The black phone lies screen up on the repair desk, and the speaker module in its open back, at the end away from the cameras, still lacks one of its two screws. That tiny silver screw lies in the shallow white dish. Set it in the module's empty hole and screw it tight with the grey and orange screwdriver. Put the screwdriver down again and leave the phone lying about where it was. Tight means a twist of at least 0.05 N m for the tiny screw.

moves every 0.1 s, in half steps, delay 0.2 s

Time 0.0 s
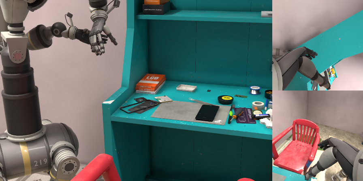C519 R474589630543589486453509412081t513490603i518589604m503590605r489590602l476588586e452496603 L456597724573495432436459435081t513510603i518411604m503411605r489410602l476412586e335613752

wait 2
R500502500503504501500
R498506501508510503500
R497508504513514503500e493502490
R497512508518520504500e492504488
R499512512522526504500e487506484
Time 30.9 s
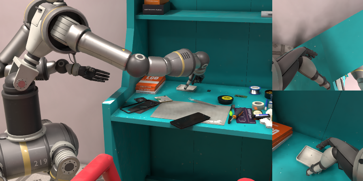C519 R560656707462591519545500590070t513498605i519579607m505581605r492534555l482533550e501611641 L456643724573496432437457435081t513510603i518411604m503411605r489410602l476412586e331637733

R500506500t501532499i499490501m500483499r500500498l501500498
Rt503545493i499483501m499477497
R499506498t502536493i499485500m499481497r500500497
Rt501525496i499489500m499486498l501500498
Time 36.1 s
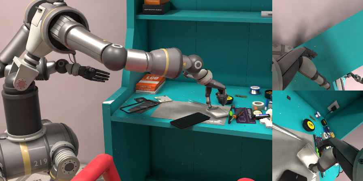C519 R578651631509598481590500543049t513511604i520579605m505565605r492534555l482533550e481593606 L456643724573496432437457435081t513510603i518411604m503411605r489410602l476412586e331637733

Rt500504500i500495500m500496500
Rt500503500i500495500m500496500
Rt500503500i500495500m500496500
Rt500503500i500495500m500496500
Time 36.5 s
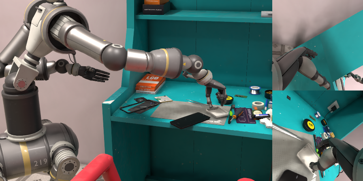C519 R578651631509598481590500543040t513514604i520573605m505560605r492534555l482533550e481593606 L456643724573496432437457435081t513510603i518411604m503411605r489410602l476412586e331637733

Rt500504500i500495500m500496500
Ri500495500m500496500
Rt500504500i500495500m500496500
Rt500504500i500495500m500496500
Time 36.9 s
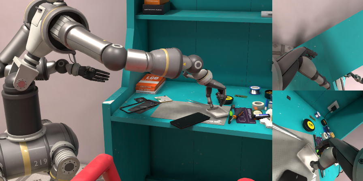C519 R578651631509598481590500543030t513519604i520567605m505555605r492534555l482533550e481593606 L456643724573496432437457435081t513510603i518411604m503411605r489410602l476412586e331637733

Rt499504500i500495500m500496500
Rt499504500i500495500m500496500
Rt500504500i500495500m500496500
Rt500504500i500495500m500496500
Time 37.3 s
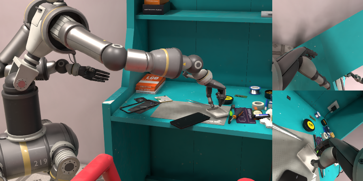C519 R578651631509598481590500543020t513523605i520561605m505550605r492534555l482533550e481593606 L456643724573496432437457435081t513510603i518411604m503411605r489410602l476412586e331637733

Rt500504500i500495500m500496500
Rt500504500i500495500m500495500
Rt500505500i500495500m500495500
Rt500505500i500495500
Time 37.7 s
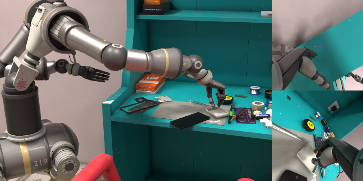C519 R578651631509598481590500543010t513527605i520555605m505545605r492534555l482533550e481593606 L456643724573496432437457435081t513510603i518411604m503411605r489410602l476412586e331637733

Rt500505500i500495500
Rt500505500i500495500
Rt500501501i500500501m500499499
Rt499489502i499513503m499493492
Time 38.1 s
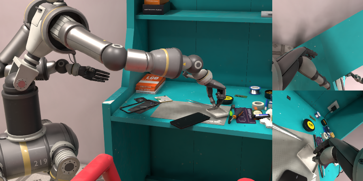C519 R578651631509598481590500543000t513533605i520549605m505542605r492534555l482533550e481593606 L456643724573496432437457435081t513510603i518411604m503411605r489410602l476412586e331637733

Rt500477502i498527502m498489477
Rt500462499i496533499m499493465
Rt500466497i496526497m500501467
Rt500476496i495517496
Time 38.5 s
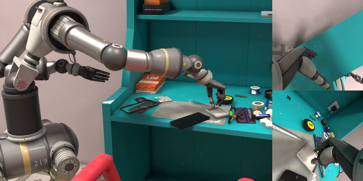C519 R578651631509598481590500543017t512519607i519566608m504533590r492534555l482533550e481593606 L456643724573496432437457435081t513510603i518411604m503411605r489410602l476412586e331637733

Ri496508497m501503494
Rm501501497
Rt501500500i498500500
R502500499505502502500t500501500
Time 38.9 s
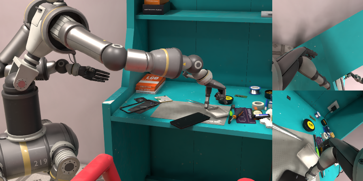C519 R578651631509598481590500543059t512490603i513587605m505536564r492534555l482533550e481593606 L456643724573496432437457435081t513510603i518411604m503411605r489410602l476412586e331637733

R503502496512502505500t501500500i500499500
R504504495521504510500t500502500
R505506493531506511500t500503501i500498501
R505508493536508513500
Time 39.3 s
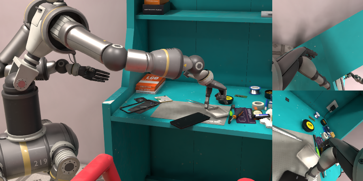C519 R579651630506599487591500542058t513491604i512586605m505536562r492534555l482533550e481593606 L456643724573496432437457435081t513510603i518411604m503411605r489410602l476412586e331637733

R506506490537508515500t500503501i500497501
R507508492537506515500t500506501i500494501
R507510492537506515500t500501500i501500500
R505512493534508514500t500503500i500498500
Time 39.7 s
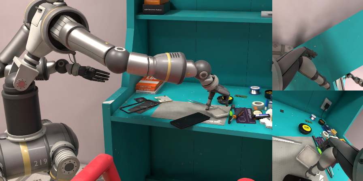C519 R580653630494598517593499536052t513495605i513582606m505536562r492534555l482533550e485598610 L456643724573496432437457435081t513510603i518411604m503411605r489410602l476412586e331637733

R505512493528506510500t500498499i500502499
R504516495517504507500t499500500
R502520499509502504500
R500518500
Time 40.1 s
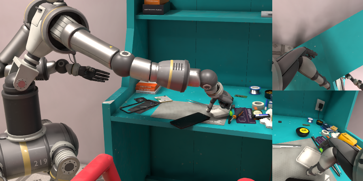C519 R580655629488592537595500532050t513497605i513582605m505536562r492534555l482533550e489602615 L456643724573496432437457435081t513510603i518411604m503411605r489410602l476412586e331637733

R500514500
hold
hold
R500500500
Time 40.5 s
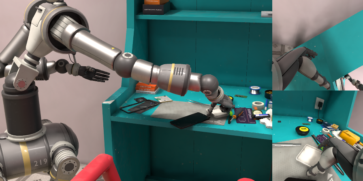C519 R580659629487591539595500532051t512496605i513583605m505536562r492534555l482533550e491604619 L456643724573496432437457435081t513510603i518411604m503411605r489410602l476412586e331637733

hold
Rt501499500i500498501
Rt501503500i500494501
Rt500504500i500494500
Ri500496500
Rt500503500i500497500
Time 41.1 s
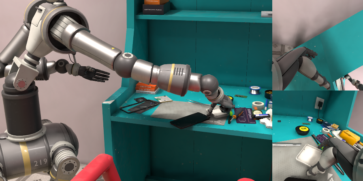C519 R580659629487591539595500532045t513499605i513577606m505536562r492534555l482533550e491604619 L456643724573496432437457435081t513510603i518411604m503411605r489410602l476412586e331637733

Rt500503500i500496500
Rt500503500
Rt500503500i500497500
Rt500503500i500496500
Rt500501500i500498500
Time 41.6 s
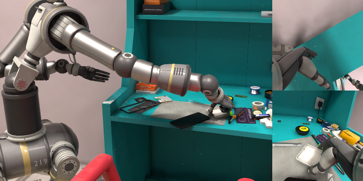C519 R580659629487591539595500532040t513502605i513573606m505536562r492534555l482533550e491604619 L456643724573496432437457435081t513510603i518411604m503411605r489410602l476412586e331637733

Rt500505500i500493500m500500499r500500499l501500499
Rt500510500i500489499m500500497r500500497l501500498
Rt501512500
Rt501513500i501488499m500500497l501500498
Rt500514500m500500497r500500498l501500498
Rr500500498
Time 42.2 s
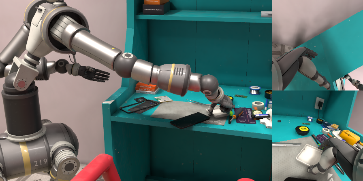C519 R580659629487591539595500532038t513503605i512571605m505536560r492534553l482533548e491604619 L456643724573496432437457435081t513510603i518411604m503411605r489410602l476412586e331637733

Rm500500497r500500498l500500498
hold
R500498500i501487499m500500497r500500498l500500498
R500492500
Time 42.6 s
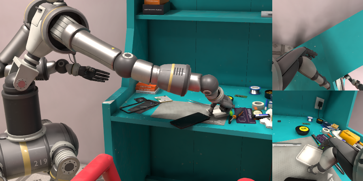C519 R580659629487591539595500532038t512504605i513571605m505536557r492533551l483533546e491604619 L456643724573496432437457435081t513510603i518411604m503411605r489410602l476412586e331637733

R499484498497500499500
R499478498495500498500m500501499r500501499l500501499
R494478496487500496500
R491480496478500491500
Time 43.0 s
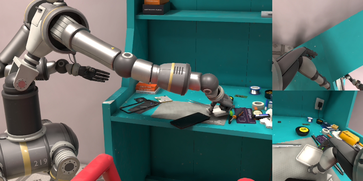C519 R580656629487592538595500532038t512503605i513571605m505536554r492533549l482533544e489603617 L456643724573496432437457435081t513510603i518411604m503411605r489410602l476412586e331637733

R487482497469500489500
R487486500465500489500m500501499r499501499l500501499
R488490504462500488500
R491490509461500486500
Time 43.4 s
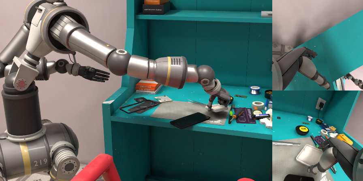C519 R579652628493598520595500532038t512503605i513571605m505537553r492534548l482534543e483596608 L456643724573496432437457435081t513510603i518411604m503411605r489410602l476412586e331637733

R491490514461500486500
R492490515462500488500t502513499r500501499
R492492515462500488500
R492494515461500486500
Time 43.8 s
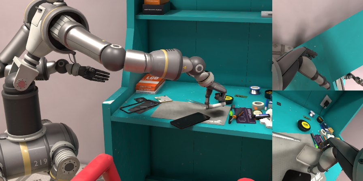C519 R577650629503600491595500532039t512503605i513571605m505538552r491535548l482535543e480592604 L456643724573496432437457435081t513510603i518411604m503411605r489410602l476412586e331637733

R490496516461500486500
R491496518460500487500
R491498518461500489500t500513500e512506510
R492500520462500488500
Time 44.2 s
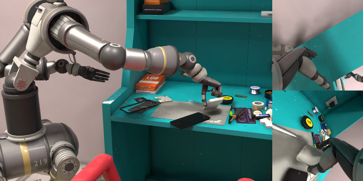C519 R575649631511593466595500532038t513504604i513571605m505538552r491536547l482535542e479592604 L456643724573496432437457435081t513510603i518411604m503411605r489410602l476412586e331637733

R491498518464500487500
R491500518467500488500
R494502514470500490500
R497502511475500490500
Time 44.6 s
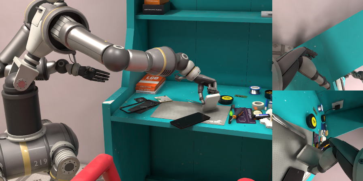C519 R574648634519579441595500532039t513503604i513571605m505538552r491536547l482535542e482594606 L456643724573496432437457435081t513510603i518411604m503411605r489410602l476412586e331637733

R497502511478500493500
R496502509479500495500
R497504511481500494500
R497504508481500494500
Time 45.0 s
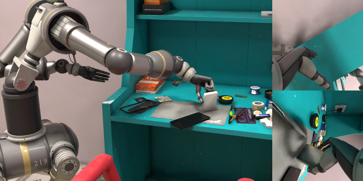C519 R573648637525563426595500532039t513503604i513571605m505538552r491536547l482535542e485599610 L456643724573496432437457435081t513510603i518411604m503411605r489410602l476412586e331637733

R497504508481500494500
R497504508481500494500t499513500
R497504511481500494500
R497502511480502492500
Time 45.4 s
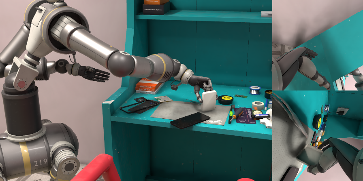C519 R572648639527550418595500532039t513503604i513571605m505538552r491536547l482535542e486602613 L456643724573496432437457435081t513510603i518411604m503411605r489410602l476412586e331637733

R497502508480502492500
R497504508481500494500
R497504508484500495500
R496504506487500496500
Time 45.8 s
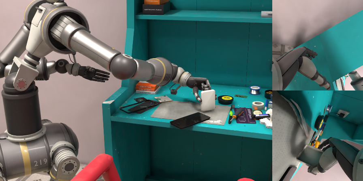C519 R571648640529538412595500531039t512503604i513571605m505538552r491536547l482535542e488605616 L456643724573496432437457435081t513510603i518411604m503411605r489410602l476412586e331637733

R497502504492500497500
hold
R501500502497500499500
hold
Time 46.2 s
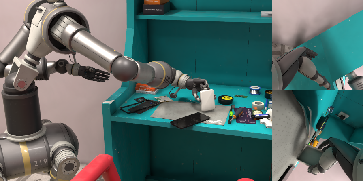C519 R571649642530528409595500531039t512503604i513571605m505538552r491536547l482535542e489607618 L456643724573496432437457435081t513510603i518411604m503411605r489410602l476412586e331637733

R500500500500500500500
hold
hold
hold
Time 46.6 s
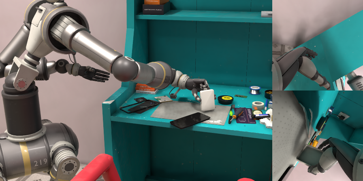C519 R571649642530527409595500531039t512503604i513571605m505538552r491536547l482535542e489608618 L456643724573496432437457435081t513510603i518411604m503411605r489410602l476412586e331637733

R500504500
R499506503
R497506508
R495504512
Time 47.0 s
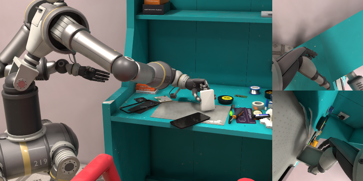C519 R571649642530528409595500531039t512503604i513571605m505538552r491536547l482535542e489608618 L456643724573496432437457435081t513510603i518411604m503411605r489410602l476412586e331637733

R496502513e505498506
R497502513t502513500
R497502508
R498502505
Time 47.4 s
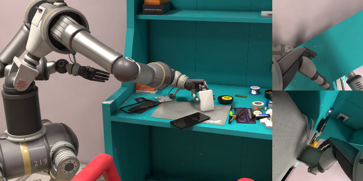C519 R570650644530527409595500531039t512504604i513571605m505538552r491536547l482535542e489608619 L456643724573496432437457435081t513510603i518411604m503411605r489410602l476412586e331637733

hold
hold
hold
hold
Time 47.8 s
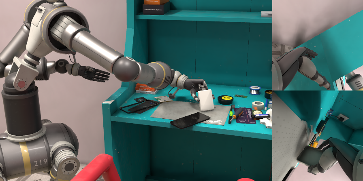C519 R570650645530527409595500531039t512503604i512571605m505538552r491536547l482535542e490608620 L456643724573496432437457435081t513510603i518411604m503411605r489410602l476412586e331637733

hold
R500500500
R501498497
R502494495
R503490492
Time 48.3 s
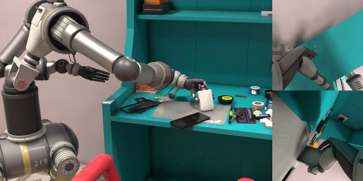C519 R570650645530527409595500531039t512503604i512571605m505538552r491536547l482535542e490608620 L456643724573496432437457435081t513510603i518411604m503411605r489410602l476412586e331637733

R504482494504498503500
R502476499507496505500
R498476510516494514500
R495478521525490523500
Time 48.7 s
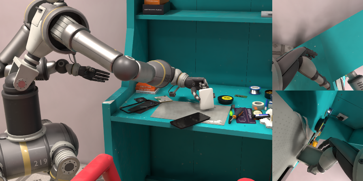C519 R571646644531531410594501533039t513503604i513571605m505538552r491536547l482535542e489606617 L456643724573496432437457435081t513510603i518411604m503411605r489410602l476412586e331637733

R493478530533486530500
R492482538541482535500
R493484539543482536500t499513500i501488499
R493484539543482536500
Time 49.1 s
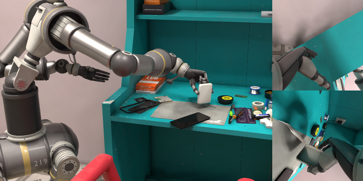C519 R569643649530553421590510541039t513503604i513571605m505538552r491536547l482535542e488602614 L456643724573496432437457435081t513510603i518411604m503411605r489410602l476412586e331637733

R492488542542482539500
R492490547542482539500e505482502
R493496556543482536500
R491502561543482536500
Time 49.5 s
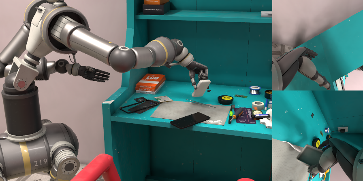C519 R568641659520582446580518558039t512503604i513571605m505538552r491536547l482535542e487597612 L456643724573496432437457435081t513510603i518411604m503411605r489410602l476412586e331637733

R492510567542482539500
R494510571542482539500
R492510572544482538500
R489512571543482536500
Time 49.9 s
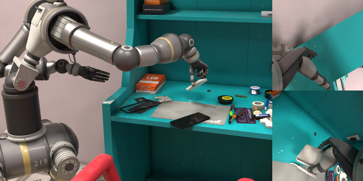C519 R565643674500597477566517574039t512503604i513571605m505538552r491536547l482535542e491597616 L456643724573496432437457435081t513510603i518411604m503411605r489410602l476412586e331636733

R489518571538484535500t502513500
R491520570533486530500
R491524565527490522500
R491530561520492517500
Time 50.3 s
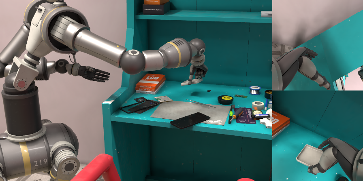C519 R562646693473596508551507586039t513503604i513571605m505538552r491536547l482535542e497605629 L456643724573496432437457435081t513510603i518411604m503411605r489410602l476412586e331636733

R491532556516494514500
R492532551513496512500
R495528534508496507500
R497526520505498504500e505508518
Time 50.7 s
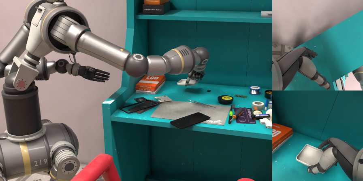C519 R560653705461590519546501589039t513503604i513571605m505538552r491536547l482535542e500611639 L456643724573496432437457435081t513510603i518411604m503411605r489410602l476412586e331636733

R499524507
R501520502
R500514500
R500510500
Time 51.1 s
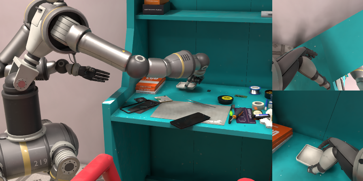C519 R560657708459589521545500589039t513503604i513571605m505538552r491536547l482535542e500613642 L456643724573496432437457435081t513510603i518411604m503411605r489410602l476412586e331637733

hold
hold
hold
Rt500507500i500494500
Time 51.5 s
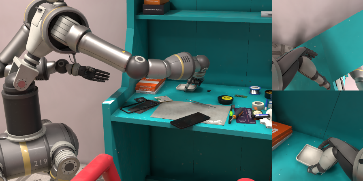C519 R560659708460589520545500589039t513503604i513571605m505538552r491536547l482535542e500614643 L456643724573496432437457435081t513510603i518411604m503411605r489410602l476412586e331637733

Rt499500500i500499500
Rt500499500i500501500
Rt500499500
Rt500499500i500501500
Ri500501500
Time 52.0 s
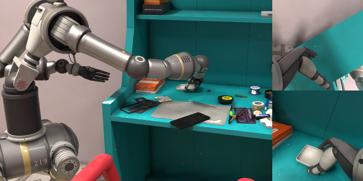C519 R560659708460589520545500589041t513502604i513572605m505538552r491536547l482535542e500614643 L456643724573496432437457435081t513510603i518411604m503411605r489410602l476412586e331637733

Rt500495500i500505500
Rt500493500i500510500m500499504r500498502l500499501
Rt500493500i500510500m500498506r500499505l500498504
Rt500497500m500500506r500499504l500499503
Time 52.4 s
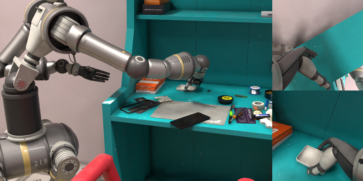C519 R560659708460589520545500589046t513499604i513575605m505538552r491536547l482535542e500614643 L456643724573496432437457435081t513510603i518411604m503411605r489410602l476412586e331637733

Rm500500505l501499505
Rt500501500m500500504r500501503
Rm500499504
Rr500500503
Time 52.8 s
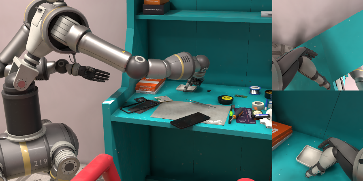C519 R560659708460589520545500589054t513494604i513584605m505537559r491534551l482533547e500614643 L456643724573496432437457435081t513510603i518411604m503411605r489410602l476412586e331637733

Rm500500501l500500502
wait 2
R500494500t500499500i500502500r500499501
R499484498i500501500
R501472493499500498500t500498500i500502500
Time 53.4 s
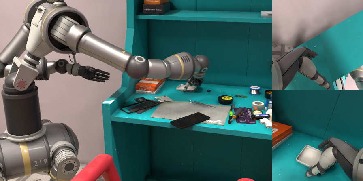C519 R560659708460589520545500589053t512494604i513584605m505536562r492534555l482533550e500614643 L456643724573496432437457435081t513510603i518411604m503411605r489410602l476412586e331637733

R502466486499502494500
R506470463498506487500t500498499i500502499
R508478442494510480500t500499500i500502500
R511486420493512472500t500498499i500503499
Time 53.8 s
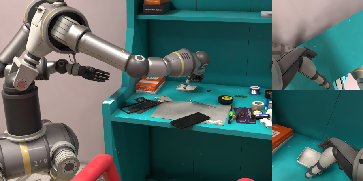C519 R560653706463591520546499589056t512492604i513585605m505536562r492534555l482533550e499611637 L456643724573496432437457435081t513510603i518411604m503411605r489410602l476412586e331637733

R513488410491514469500t501500500i500501499
R512492406491516469500t500498499i500502499e456468419
R513494408493516468500t500498500
R511500416492514471500
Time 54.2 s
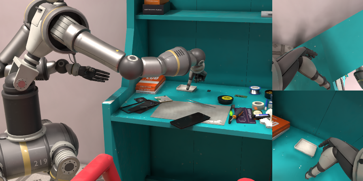C519 R563650688484597517554494584058t513491604i513587604m505536562r492534555l482533550e491606620 L456643724573496432437457435081t513510603i518411604m503411605r489410602l476412586e331637733

R509506430493510477500i500501500
R508516453496508484500
R505524475497504490500
R502522490
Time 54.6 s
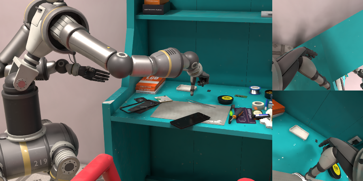C519 R566650672504599512559488580061t512489603i513589604m505536562r492534555l482533550e484602611 L456643724573496432437457435081t513510603i518411604m503411605r489410602l476412586e331637733

R501516497
hold
R500504500
hold
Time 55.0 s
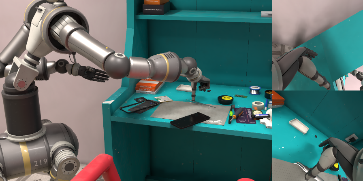C519 R567655669508599511560486579061t512489603i513589604m505536562r492534555l482533550e483602610 L456643724573496432437457435081t513510603i518411604m503411605r489410602l476412586e331637733

hold
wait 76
R501506502
R502512504
R503516505
